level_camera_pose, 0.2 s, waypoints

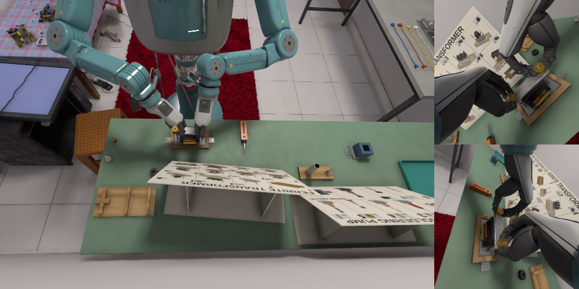R -113 659 370, -1 100 0, 84 1 -55, 16, tips 13 30 124, 24 61 125, 6 62 125. L -17 659 372, 1 100 0, 11 0 99, 16, tips 16 -31 124, 23 -62 125, 6 -61 124. Base. Camera 1558, 5 90 42, 100 -6 0
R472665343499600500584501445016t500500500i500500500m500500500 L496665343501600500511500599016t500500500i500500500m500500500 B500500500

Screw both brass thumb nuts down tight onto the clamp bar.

R472665342500600500556500417002t504510497i499496499m500495498 L496664343500600500549500587001t500484495i499507498m500507497
